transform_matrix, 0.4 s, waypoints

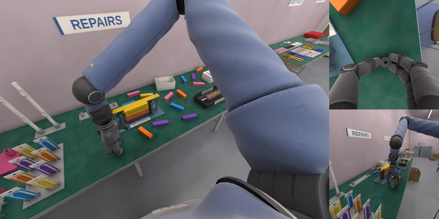R 516 78 783, 0 1 -100, -98 20 1, 20, tips 0 -20 176, 15 22 177, -15 22 178. Base. Camera 132 -32 1370, 66 -26 -71, -36 -93 0
matrix: -0.204 -0.979 -0.004 0.516 -0.979 0.204 0.011 0.078 -0.010 0.006 -1.000 0.783; gripper: 0.020; thumb: 0.000 -0.020 0.176; index: 0.015 0.022 0.177; middle: -0.015 0.022 0.178
base: 0.000 0.000 0.000

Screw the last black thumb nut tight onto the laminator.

matrix: -0.187 -0.982 -0.005 0.518 -0.982 0.187 0.012 0.076 -0.011 0.007 -1.000 0.805; gripper: 0.005; thumb: 0.000 -0.008 0.171; index: 0.015 0.012 0.174; middle: -0.015 0.009 0.173
